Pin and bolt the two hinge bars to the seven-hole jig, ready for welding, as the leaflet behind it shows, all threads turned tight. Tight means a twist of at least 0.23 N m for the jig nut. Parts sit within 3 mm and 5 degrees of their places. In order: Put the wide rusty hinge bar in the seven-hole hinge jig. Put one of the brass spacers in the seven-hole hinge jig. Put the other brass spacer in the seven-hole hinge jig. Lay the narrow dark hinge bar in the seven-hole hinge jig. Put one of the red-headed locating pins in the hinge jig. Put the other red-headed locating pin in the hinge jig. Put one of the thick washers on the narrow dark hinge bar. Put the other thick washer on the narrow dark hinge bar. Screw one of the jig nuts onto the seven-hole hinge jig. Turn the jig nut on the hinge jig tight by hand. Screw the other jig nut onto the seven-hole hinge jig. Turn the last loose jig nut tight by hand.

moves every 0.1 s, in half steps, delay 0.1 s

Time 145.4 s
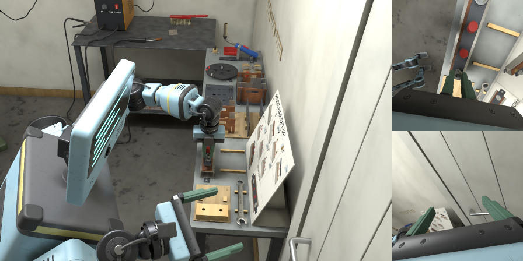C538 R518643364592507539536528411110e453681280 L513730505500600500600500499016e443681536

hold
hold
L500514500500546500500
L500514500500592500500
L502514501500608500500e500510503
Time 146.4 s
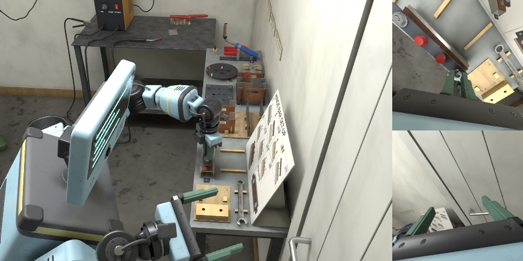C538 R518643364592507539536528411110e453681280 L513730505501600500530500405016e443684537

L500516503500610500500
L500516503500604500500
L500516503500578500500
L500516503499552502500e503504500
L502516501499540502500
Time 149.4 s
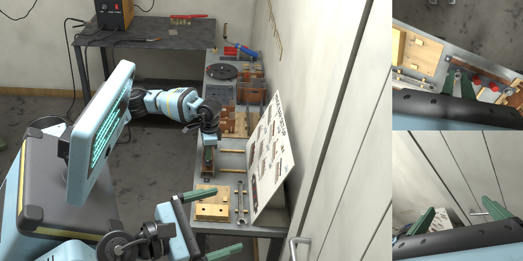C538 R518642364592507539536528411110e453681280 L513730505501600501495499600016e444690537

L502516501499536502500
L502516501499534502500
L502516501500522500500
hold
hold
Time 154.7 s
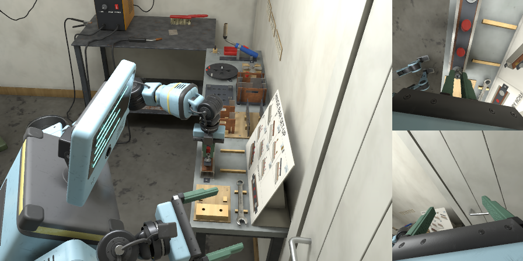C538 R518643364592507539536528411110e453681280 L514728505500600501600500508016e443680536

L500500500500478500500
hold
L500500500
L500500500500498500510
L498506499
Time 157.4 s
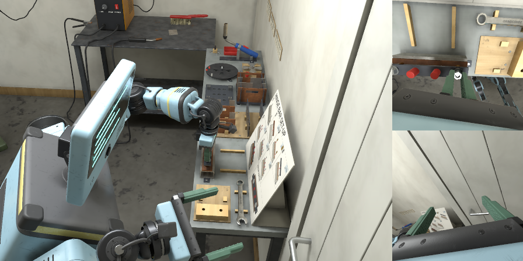C538 R518643364592507539536528411110e453681280 L513732505500600501458501409016e443686537

L501502498500604500500
L501502498498604499500
L501502498498604499500
L501502498500604500500
L501502498500604500500e500502500
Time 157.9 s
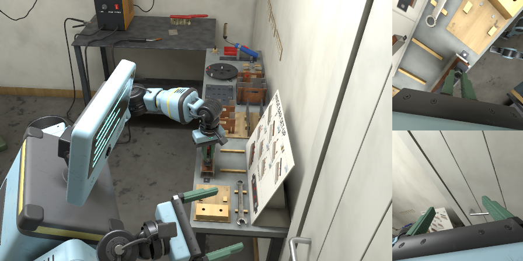C538 R518643364592507539536528411110e453681280 L513732505500600501401500484016e444688537

L500502497498604499500
L500502497500604500500
L498502499500604500500
L498502499500604500500
L498502499500604500500e502502501
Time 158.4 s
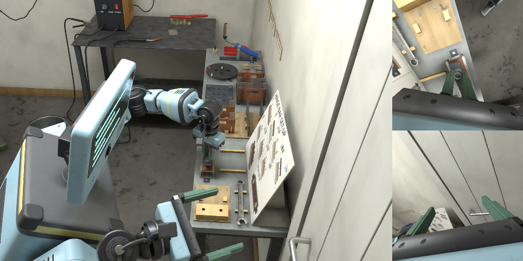C538 R518643364592507539536528411110e454681280 L514732505500600501432500574016e444689537

L498502499500604500500
L498502499500604500500
L498502499500596500500
L498502499500560500500
hold
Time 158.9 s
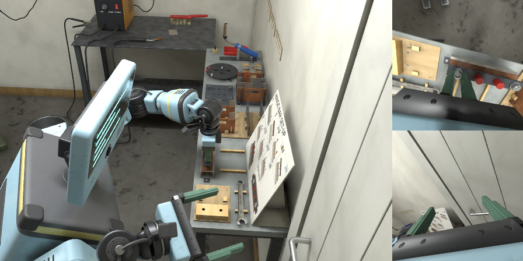C538 R518643364592507539536528411110e453681280 L514732505500600500517499598016e444690538

hold
L500502500500500500500
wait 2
L500502500500500500510
L500502500500500500509
hold
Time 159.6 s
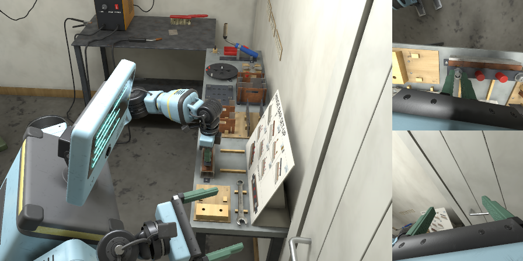C538 R518643364592507539536528411110e453681280 L514732505500600500522499598025e444691537

hold
L500498500500492500500
L500500500500454500500
L500500500500414500500e500490500
L500500500500398500500
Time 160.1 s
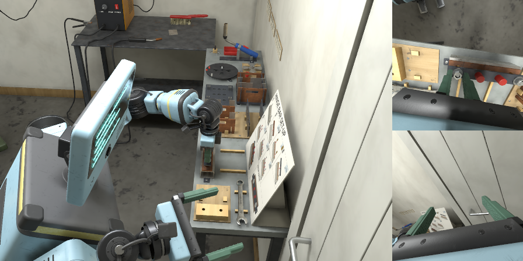C538 R518643364592507539536528411110e453681280 L514732505500600501498499600025e444690537

L499498502500394500500
L500500500499394502500
L500500500499394502500
L498500499500394500500e498488499
L500500500500394500500
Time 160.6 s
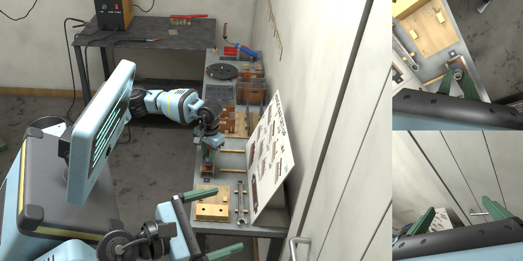C538 R518643364592507539536528411110e453681280 L514732505500600500415500552025e444688537

L500500500500394500500
L500502500500394500500
L500500500500394500500
L500500500500394500500
L500500500500394500500e498488499
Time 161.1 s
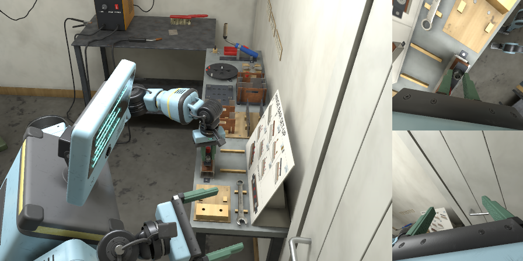C538 R518643364592507539536528411110e453681280 L513732505500600500410500456025e444687537

L500500500500394500500
L500498500500394500500
L500500500500394500500
L500500500500392500500
L500500500500392500500
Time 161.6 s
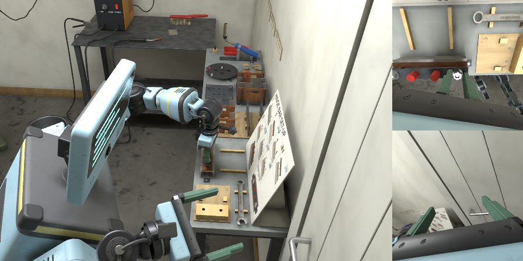C538 R518643364592507539536528411110e454681280 L514732505500600501489501401025e443685537

L500500500500394500500e500488497
L500500500500394500500
L500500500500394500500
L500500500499394502500
L500500500499394502500
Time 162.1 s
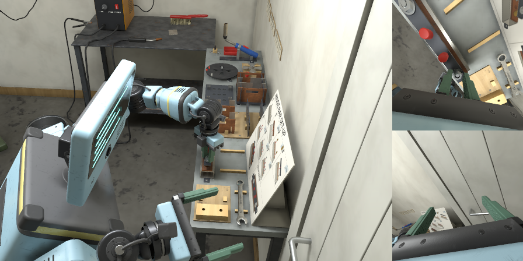C538 R518643364592507539536528411110e453681280 L513732505500600501579500438025e443683537

L500500500500394500500e497484497
L500500500500394500500
L498498499500402500500
L500500500500438500500
hold
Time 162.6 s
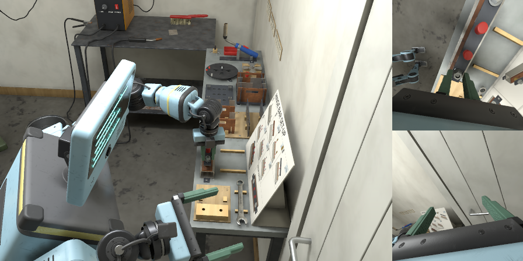C538 R518643364592507539536528411110e453681280 L513732505500600500596499527025e442680536

hold
L500500500500500500475
hold
hold
hold
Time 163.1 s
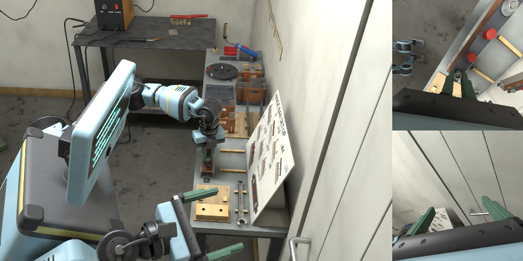C538 R518643364592507539536528411110e453681280 L513732505501600500595499531016e442680536

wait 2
L500500500500546500500
L500500500500590500500
L500500500500604500500
L500500500500606500500
L500500500500606500500e499504502
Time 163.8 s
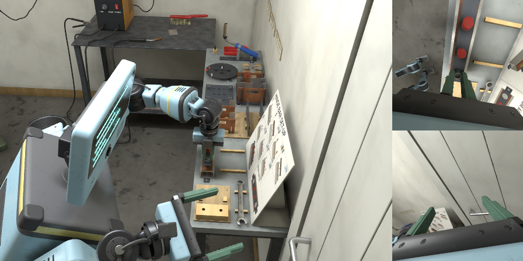C538 R518643364592507539536528411110e453681280 L513732505500600500595500469016e443683537

L500500500500606500500
L500500500501606498500
L500500500501606498500
L500500500500606500500
L500500500500606500500e500502500
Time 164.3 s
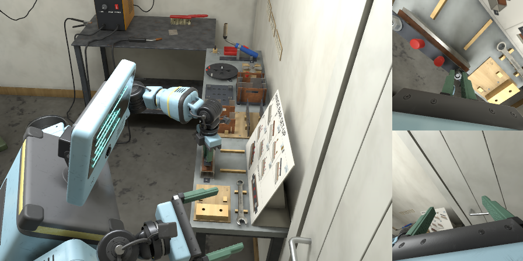C538 R518643364592507539536528411110e453681280 L513732505500600500524500403016e443685537

L500500500500608500500
L500500500500608500500
L501500498498606499500
L500500500498606499500
L500500500500606500500e499504502
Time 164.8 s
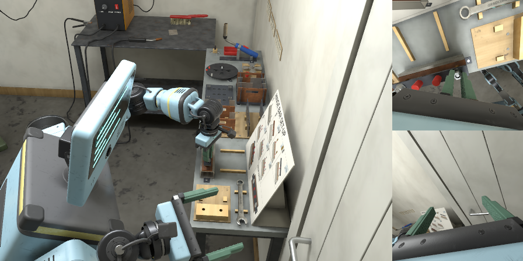C538 R518643364592507539536528411110e453681280 L513732505500600500431500428016e444687537

L500500500500606500500
L501500498498606499500
L500500500498606499500
L500500500498606499500e500504500
L500500500500606500500
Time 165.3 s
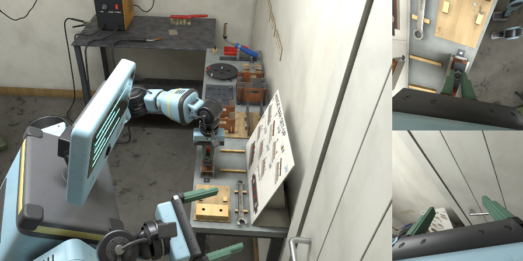C538 R518643364592507539536528411110e453681280 L513732505500600501402500520016e444689537

L500500500500606500500
L500500500498606499500
L500500500498606499500e497500503
L500500500500608500500
L500500500500608500500
